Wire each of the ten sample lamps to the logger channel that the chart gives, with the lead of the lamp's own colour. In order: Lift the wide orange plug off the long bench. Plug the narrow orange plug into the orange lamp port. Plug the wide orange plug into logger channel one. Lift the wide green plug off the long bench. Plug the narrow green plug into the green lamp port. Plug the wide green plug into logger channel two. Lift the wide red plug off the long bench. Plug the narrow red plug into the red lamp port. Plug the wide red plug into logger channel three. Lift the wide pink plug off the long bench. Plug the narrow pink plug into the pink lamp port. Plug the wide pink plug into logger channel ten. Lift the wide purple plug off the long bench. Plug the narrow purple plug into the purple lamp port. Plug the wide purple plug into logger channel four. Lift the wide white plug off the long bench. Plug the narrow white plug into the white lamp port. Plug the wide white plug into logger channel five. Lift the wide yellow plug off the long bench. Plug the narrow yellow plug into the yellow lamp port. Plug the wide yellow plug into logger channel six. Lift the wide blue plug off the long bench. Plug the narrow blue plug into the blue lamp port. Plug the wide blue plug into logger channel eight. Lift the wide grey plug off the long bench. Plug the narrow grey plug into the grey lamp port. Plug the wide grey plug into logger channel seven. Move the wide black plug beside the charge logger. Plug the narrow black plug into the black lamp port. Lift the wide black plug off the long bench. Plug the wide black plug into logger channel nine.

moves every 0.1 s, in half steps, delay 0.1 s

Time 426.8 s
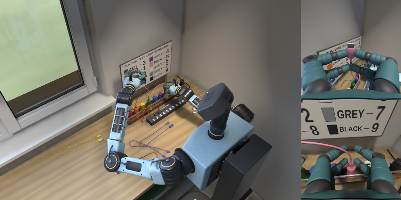C544 R526791581445530578582500557014t518485631i519515631m481515631r481485631e611795488 L481718526527500596596500473010t519513608i519486609m481493609r481506609e458756407

R516486477
R525478464e528506489
R537468447e542508480
R546460434500498500500t500494500i500506500m500506500r500494500e555506476
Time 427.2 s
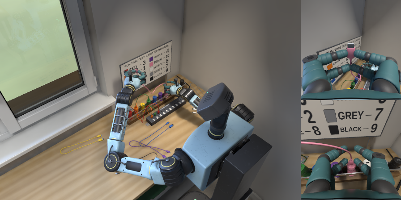C544 R527790578445530578582501557014t518485631i519515631m481515631r481485631e613796487 L481718526527500596596500473010t519513608i519486609m481493609r481506609e458756407

R555454416501488502500t500491500i500508500m500509500r500492500
R564452401503474501500i500508500m500508500
R569450383504454503500t500496500
R569448370504440503500e689414497
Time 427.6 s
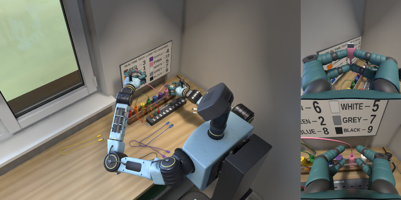C544 R535783566442529576579501561027t518478631i519521631m481522631r481479631e625796482 L481718526527500596596500473010t519513608i519486609m481493609r481506609e458756407

R558448366496432506500e690380509
R541448368483434510500e664360520
R508454386456446519500e604380537
R475458406429460523500e545412554
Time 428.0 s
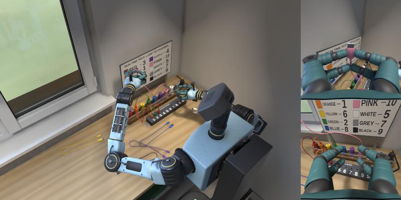C544 R545776546420528554556503582031t518477631i519524631m481524631r481477631e653782481 L481717526527500596596500473010t519513608i519486609m481493609r481506609e458756407

R449466425407470524500
R435470438398472522500 L499502498499500503500
R431476442394470519500 L503508492496504511500
R428480446395468517500e432514563 L507518486492508521500
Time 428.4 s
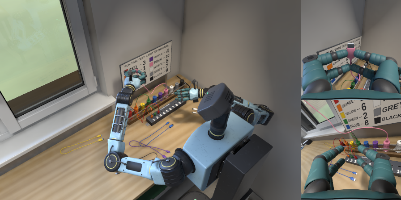C544 R539770533409533524537545581031t518477631i519524631m481524631r481477631e657771490 L481718526527500596596500473010t519513608i519486609m481493609r481506609e458756407

R427482444398462513500e413538550 L513540472488520541500
R423482441402458513500 L516560459484532559500
R419482437408454511500 L519576447488548572500
R416482434411450509500 L519584438495560578500
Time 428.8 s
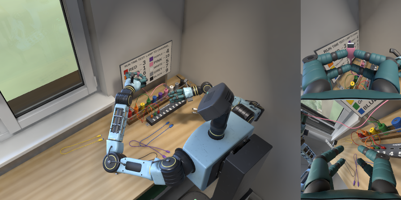C544 R528768524405528489520585549031t518477631i519524631m481524631r481477631e646775498 L483723523533510594593515466010t519513608i519486609m481493609r481506609e456754404

R414482430414448505500 L520586431508572574500
R410482427418446505500 L520586426523580567500
R412484431431452504500 L518586425540584556500
R415486436447460501500 L515584424554584548500
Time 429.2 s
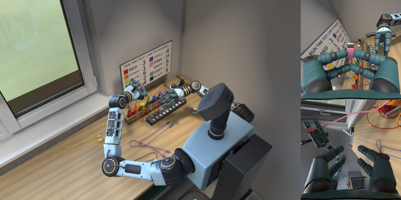C544 R514765513412511454508599508031t518477631i519524631m481524631r481477631e627782502 L486737513555527579563549440010t519513608i519486609m481494609r481506609e456757401

R422488448467474500500 L511582426568578536500
R427492457 L509580430579572527500
R433494465 L507578435588562518500
R438496472 L505574440589552511500
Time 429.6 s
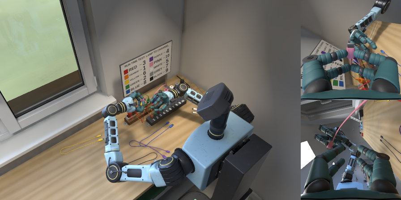C544 R501763505422497438507599485031t518477631i519524631m481524631r481477631e609785503 L488750501579520559523579443010t519513608i519486609m481494609r481506609e461767399

R451498481 L505562454578538505500
R465498486500502500500 L504546467558526501500
L504526480536514501500
R493498494 L504512489
